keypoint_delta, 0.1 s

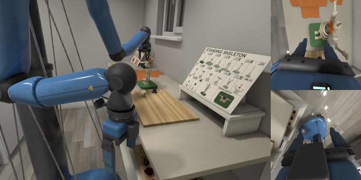R -33 327 349, -1 100 0, -49 0 -87, 94. L 75 201 1287, 2 89 46, 100 -2 1, 58. Base. Camera 466, 1 35 94, 100 -2 0

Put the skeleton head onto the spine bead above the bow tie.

R500500500 L500529464491505499483503485 B500500500
